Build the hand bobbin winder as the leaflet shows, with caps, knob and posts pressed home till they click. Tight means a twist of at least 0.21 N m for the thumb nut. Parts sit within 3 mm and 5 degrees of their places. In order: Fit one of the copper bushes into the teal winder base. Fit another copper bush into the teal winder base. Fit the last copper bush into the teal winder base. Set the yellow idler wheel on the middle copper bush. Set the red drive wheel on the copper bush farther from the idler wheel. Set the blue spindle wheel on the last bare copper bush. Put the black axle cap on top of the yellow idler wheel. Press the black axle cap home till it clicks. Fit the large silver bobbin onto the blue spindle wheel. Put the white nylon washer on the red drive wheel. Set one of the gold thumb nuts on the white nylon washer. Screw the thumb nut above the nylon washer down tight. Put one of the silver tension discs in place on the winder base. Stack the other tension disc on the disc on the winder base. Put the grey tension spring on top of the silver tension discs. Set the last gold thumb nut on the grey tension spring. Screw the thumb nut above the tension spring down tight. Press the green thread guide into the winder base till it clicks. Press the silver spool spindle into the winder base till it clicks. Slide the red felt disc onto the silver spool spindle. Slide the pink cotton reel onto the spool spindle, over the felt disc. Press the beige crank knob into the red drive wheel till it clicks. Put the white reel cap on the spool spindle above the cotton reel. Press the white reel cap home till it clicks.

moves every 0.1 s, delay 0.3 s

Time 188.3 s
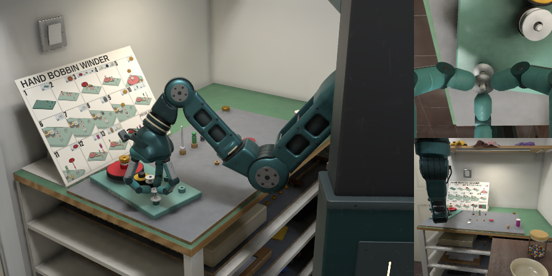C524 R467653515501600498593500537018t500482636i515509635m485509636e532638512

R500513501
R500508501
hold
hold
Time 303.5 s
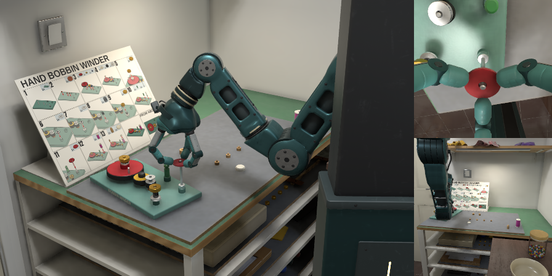C524 R481642529500600499598500518032t500475636i521512636m479512636e544629515

R500521500
R500520500
R500520500
R500519500i495496497
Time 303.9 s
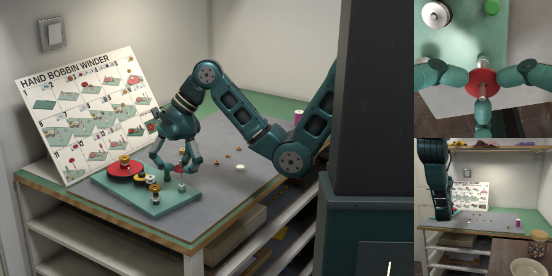C524 R481649529500600499598500518032t500475636i521512637m479512636e548631514

R500513500
R500507500
R500503500
hold
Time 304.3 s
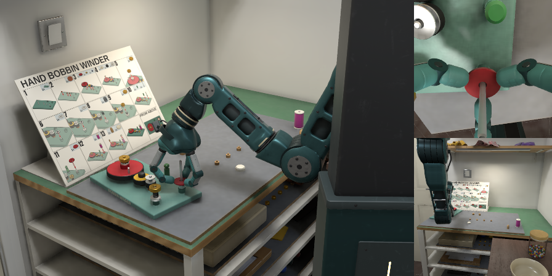C524 R481656529500600499598500518032t500476636i521512637m479512636e552633512

hold
hold
R500500500
Ri494496496
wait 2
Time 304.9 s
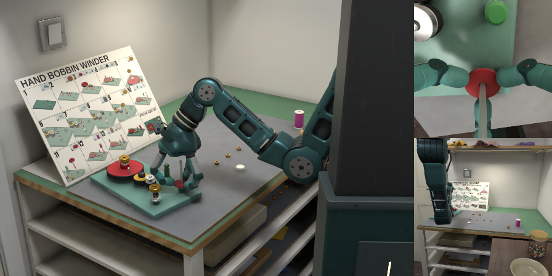C524 R481657529500600499598500518032t500476636i521512637m479512636e552633512

Rt500503499i497497498m503498499
R500501500t500501500i499499500m501500500
Rt500499500i501500500m499500500
Rt500498500i502501500m498501500
Rt500497500i503501500m498501500
Rt500497500i503502500m497502500
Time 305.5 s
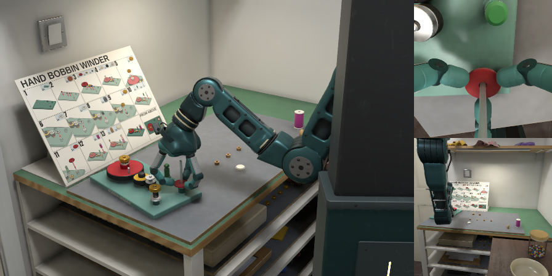C524 R481657529500600499598501518032t500475636i521512637m479512637e552633512

Rt500494500i506504500m494503500
hold
hold
hold
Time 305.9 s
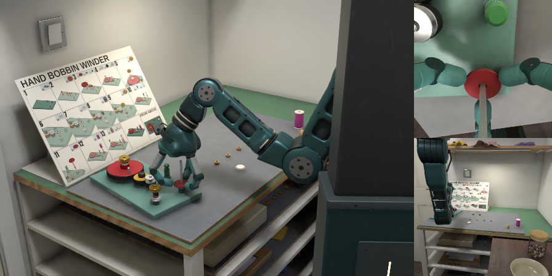C524 R481657529500600499598500518039t500472636i524514637m476514637e552633512

hold
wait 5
R500495500
R500484500
R500473500
